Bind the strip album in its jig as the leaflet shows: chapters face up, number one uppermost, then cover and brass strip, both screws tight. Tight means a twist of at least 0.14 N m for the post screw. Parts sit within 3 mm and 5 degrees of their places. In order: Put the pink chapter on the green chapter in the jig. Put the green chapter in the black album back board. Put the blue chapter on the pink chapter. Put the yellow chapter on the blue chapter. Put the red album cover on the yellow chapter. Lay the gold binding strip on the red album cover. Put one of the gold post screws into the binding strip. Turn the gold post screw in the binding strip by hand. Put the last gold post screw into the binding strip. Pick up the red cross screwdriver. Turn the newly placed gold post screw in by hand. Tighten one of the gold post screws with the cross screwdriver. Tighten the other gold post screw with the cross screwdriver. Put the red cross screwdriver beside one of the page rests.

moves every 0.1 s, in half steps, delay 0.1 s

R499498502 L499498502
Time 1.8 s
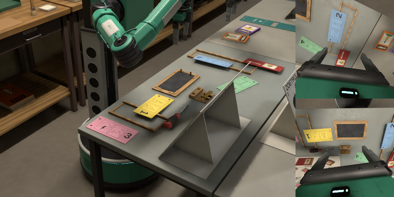C533 R537668624500600499543501590110e479651563 L606670702499600500543500590110e599654787

B498499495
B494497481
B489495463
B484493448
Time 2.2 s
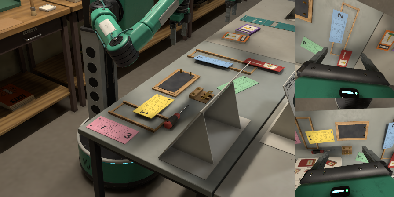C533 R532668622499600499547501589110e475651563 L604670697499600500546501589110e599653784

B480491439
B479491435
B481491439
L500500503 B484493448
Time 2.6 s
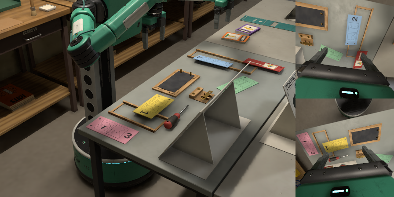C533 R503667610500600499561501579110e439651562 L587669672499600500561500579110e599653759

B488495463
B494498481
hold
hold
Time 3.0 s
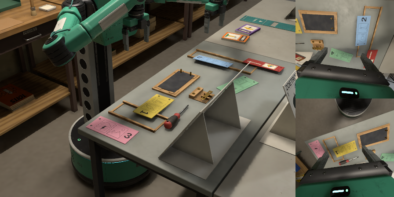C533 R488667607500600500568500573110e416652566 L578669661499600501568500573110e597654743

hold
hold
hold
hold
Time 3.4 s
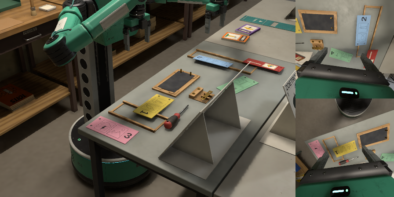C533 R489668607499600499568501573110e416651566 L578670661499600500568500573110e597654743

hold
R483526471500498500494e449492500 L521530486500532500494e502480507
R465552438500494500500 L542560470500562500500
R453564421501494498500 L553572463501576498500
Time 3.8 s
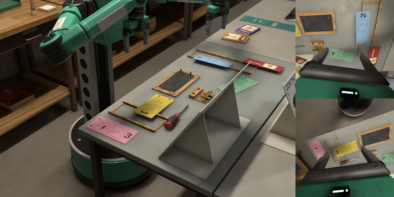C533 R487671603499600499568501574104e413651566 L582674659499600501578500562104e597652744

R454566420501494498500 L553574460501578498500
R456566421498494499500e401478515 L556574463498578499500e499456494
R458564425498494499500e411474518 L554574464498578499500e502456491
R455560425498494499500e425500519 L556568468498576499500
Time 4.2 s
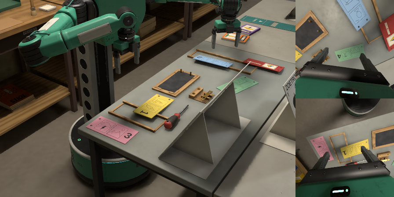C533 R478686585500600500564500577104e391653568 L593690650499600501599500511104e597652742

R456564424500494500500 L552576465500578500500
R459564421500494500500 L557576461498578499500
R459562423498494499500 L554574464498576499500
R455562425498494499500 L553572466498576499500
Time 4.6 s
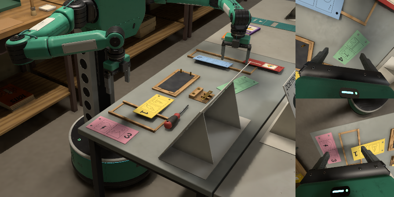C533 R468700569500600501560500580104e377654572 L604706642499600501590501456104e596654736

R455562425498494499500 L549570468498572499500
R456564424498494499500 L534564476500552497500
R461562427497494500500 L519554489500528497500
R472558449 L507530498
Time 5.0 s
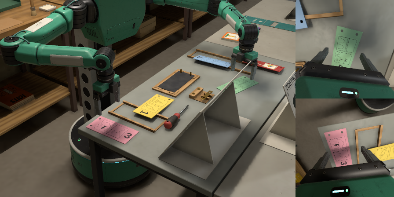C533 R459714553500600501556499583104e369657576 L613720636500600500562501422104e593661728

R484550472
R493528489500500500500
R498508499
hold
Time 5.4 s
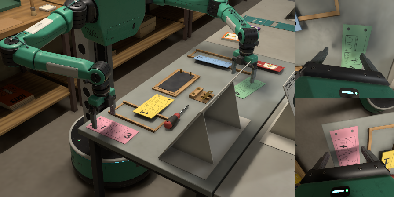C533 R455723547500600501555500584104e368658577 L613723635500600500561500421104e593663727

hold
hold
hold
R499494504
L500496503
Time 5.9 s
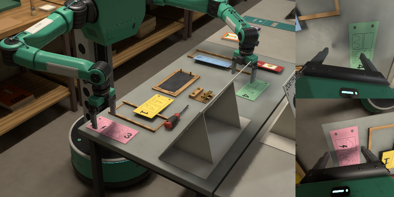C533 R456723547500600500555500584104e368658577 L613722635500600500561500421104e593663727

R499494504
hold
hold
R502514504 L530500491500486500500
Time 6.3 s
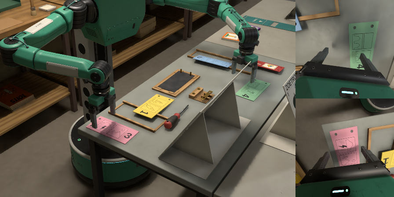C533 R455722547500600500555500584104e367658577 L613722635500600500561500421104e593663727

R504530508498500499500 L560500479500472500500
R505536509 L574498472499466502500
R504532508 L568498473500468500500
R501524506 L543498485498478499500
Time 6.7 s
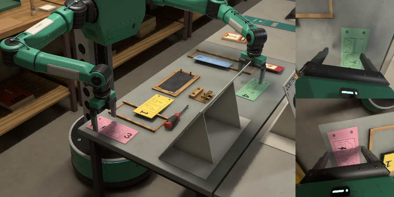C533 R456727548500600500555500584104e368659577 L623722631499600500573501431104e590663719

R499516504 L515498497
hold
R502498504
hold
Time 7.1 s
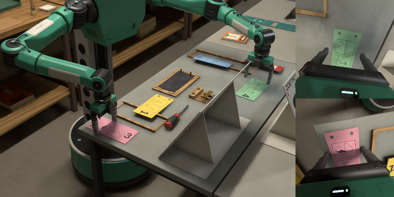C533 R456731548500600500555500584104e368660577 L629722629500600500579500439104e587662713

R500498500500498500486
R499498502
hold
hold
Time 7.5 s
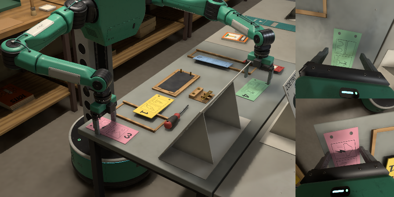C533 R456731548500600500554500584094e368661577 L629722629500600500579500439104e587662713

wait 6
L499512502
L499528502
L499534502
L499528502
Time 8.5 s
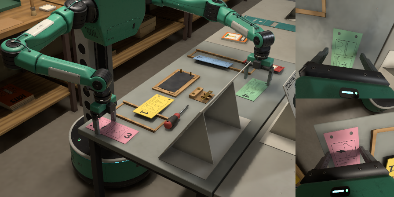C533 R456731548500600500554500584094e368661577 L629726629500600500579500439104e587664713

L499522502
L499516504
hold
hold
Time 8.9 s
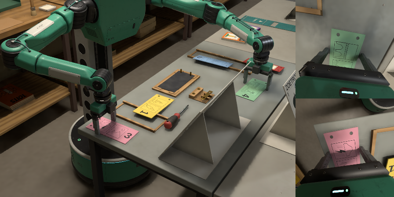C533 R456731548500600500554500584094e368661577 L629731629500600500579500439104e586667712

L499500502501500498486
hold
hold
hold
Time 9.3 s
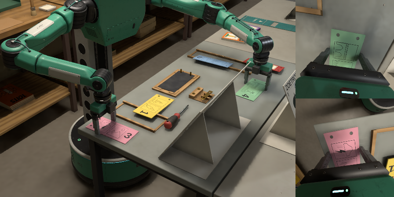C533 R456731548500600500554500584094e368661577 L629731629500600500579500439094e586667711

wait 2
L500472503e500480497
L497446503
L486438504
L468452508
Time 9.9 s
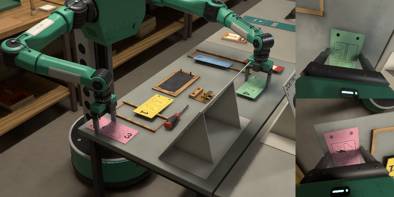C533 R456731548500600500554500584094e368660577 L629726629500600500579500439094e587663712

L441468509
L414484511499498502500
L399496514
L395498516e511508534
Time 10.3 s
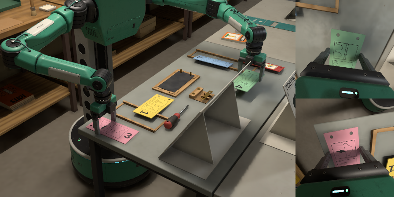C533 R456731548500600500554500584094e368660577 L617719630501600500579499439094e590661720

L393498514e507506523
L392498513e504504514
L393500512499498502500
L395500513
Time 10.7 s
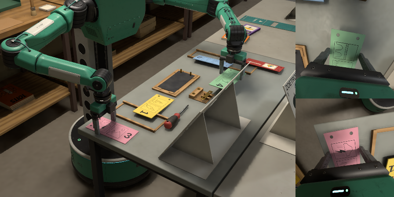C533 R456731548500600500554500584094e369660577 L595719633501600500580499439094e593662727

L395498513500498503500
L392498513
L392500513e494506485
L395500513500498500500
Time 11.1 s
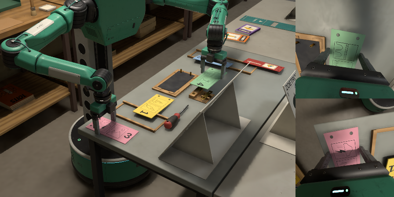C533 R456731548500600500554500584094e369660577 L573718635500600500580500441094e593664727

L395498513
L395500513
L395498513499498502500
L400500512
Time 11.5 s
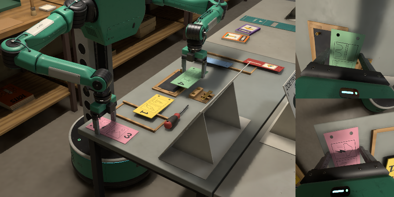C533 R456731548500600500554500584094e369660577 L551719638501600500581499441094e591666723

L432512512
L465524508e491510485
L489518504
hold
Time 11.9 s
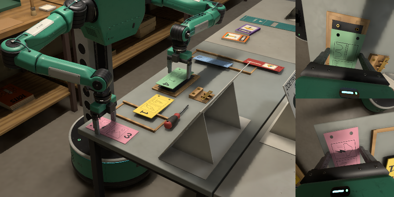C533 R456731548500600500554500584094e369660577 L536721640500600500582500442094e588669718

L499498502
hold
L500496503
L507494513
L512492523
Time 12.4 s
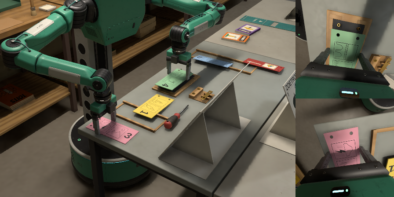C533 R456731548500600500554500584094e369660577 L536722640500600500582500442094e588669717

L514494527
L513496526
L506500518502500501500
L504502508
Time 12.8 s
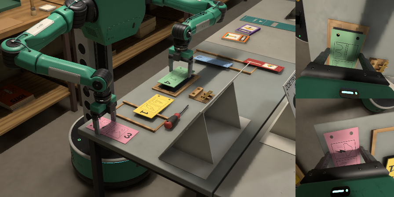C533 R456731548500600500554500584094e369660577 L538721645500600500581500442094e590668722

L500506503
L500506503
L500506503
L500506503
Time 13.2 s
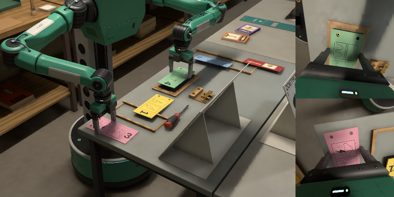C533 R456731548500600500554500584094e369660577 L539722645500600500582500442094e590669723

hold
hold
hold
L499506502
L499512502
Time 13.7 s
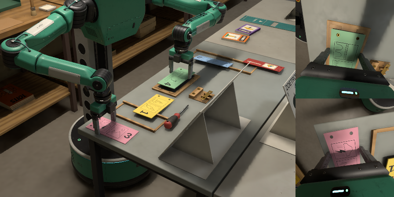C533 R456731548500600500554500584094e369660577 L539723645500600500582500442094e590669723

L500514503
L500512503
L500508503
L500502503498500499514
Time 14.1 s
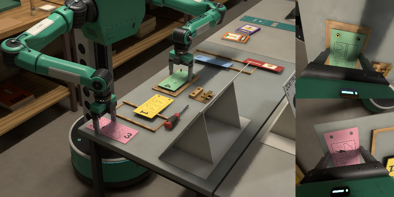C533 R456731548500600500554500584094e369660577 L539726645500600500582500442094e590671723

L500498503498500499513
hold
hold
R500494503 L499494502
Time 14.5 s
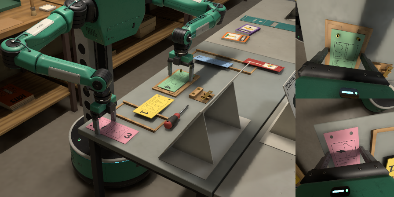C533 R456731548500600500554500584094e369660577 L539727645500600500582500442107e590671724

R500470503 L500470503
R500444503 L503446505500502500497
R502434507 L519444518500514500500
R507442516500502500500 L536458534500530500500
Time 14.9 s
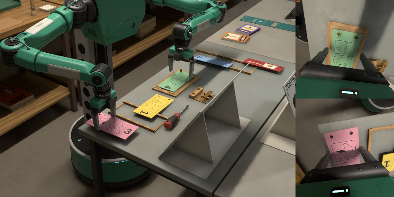C533 R456724548500600500554500584094e368659577 L539720646500600500581500441104e591669724

R525456536500516500500 L561476552502550501500
R546472555500530500500 L580490567502564501500
R560486569500536500500 L588498573500570500500
R564494577502538501500 L589498574501570498500e517482601
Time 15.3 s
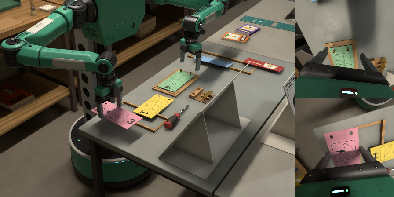C533 R463716556500600499566500575094e371658576 L553715657500600500552500415104e595664737

R564498580502538501500 L586498575501570498500e511480601
R564498580500538500500 L586498575501572498500e505482602
R566498581500540500500 L586498575500572500500
R566498581500540500500 L588498573501570498500
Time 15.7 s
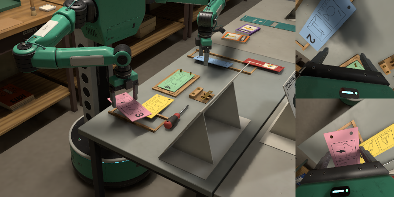C533 R477716573500600499584500554094e382661571 L572715672500600500503500400104e598660759

R564498580502538501500e578514483 L589498571501570498500
R564498580501538498500e582512487 L583500569503568500500
R564498577501540498500 L560514553500550500500
R563498579500540500500 L536526532500530500500
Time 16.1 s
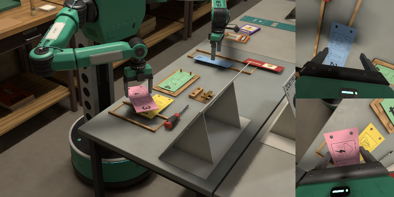C533 R491716589500600499596500527094e399665568 L590716686500600500456500410104e596658778

R563498579500538500500 L514520514501514498500
R565498578500538500500
R564498577500540500500
R563498579500540500500
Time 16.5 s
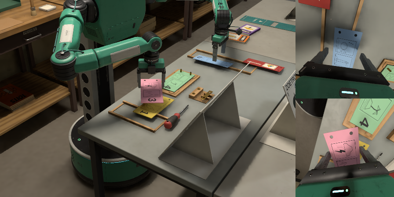C533 R505716606499600499600501499094e418668567 L593719689500600500447500415104e595659782

R564498580501538498500
R564498580501538498500
R564498577500538500500
R564498577500540500500
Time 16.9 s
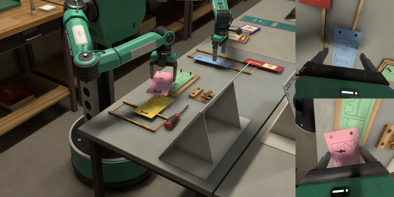C533 R519716622500600500596500471094e439672571 L593719689500600500448500415104e595659782

R564498577500540500500
R559500573500536500500
R540512553501526498500
R519522528500514497500
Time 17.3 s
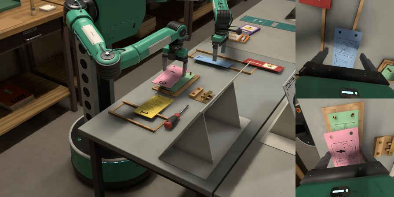C533 R533717638499600500584501446094e459674580 L593719689500600500448500415104e595659782

R504516508
R499504502
hold
hold
hold
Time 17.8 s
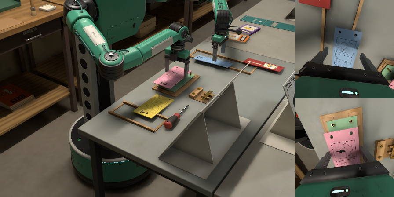C533 R534720640500600500582500443094e462676582 L593719689500600500448500415104e595659782

hold
R495500496 L497498497
L495498496
hold
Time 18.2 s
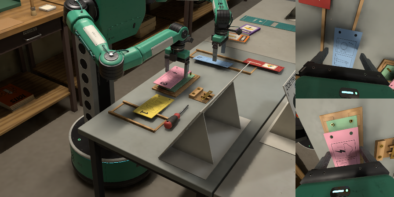C533 R534720640500600500582500443094e462676582 L593719689500600500448500415104e595659782

hold
hold
R505500507 L499512502489500507500
R513504516 L502526501479498514500
R518504522 L503532503476498517500
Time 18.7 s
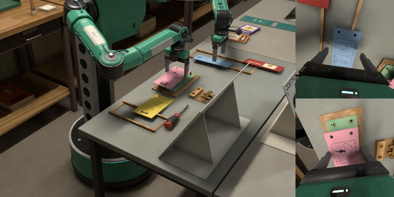C533 R534720640500600500582500443094e463676583 L593720688498600498448497415104e594660783

R516504521 L502528501480498515500
R514506514 L498522499488498508500
R511508512 L495514496
R507506508
